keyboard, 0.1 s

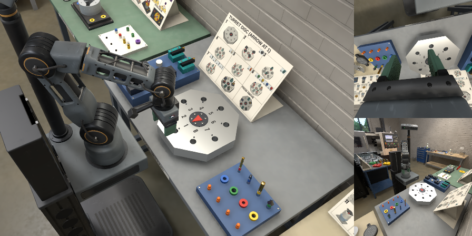R -27 876 676, 0 100 -1, -52 1 85, 64. Base. Camera 1153, 1 78 62, 100 -2 0

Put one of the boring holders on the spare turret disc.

> a7 f8 w21
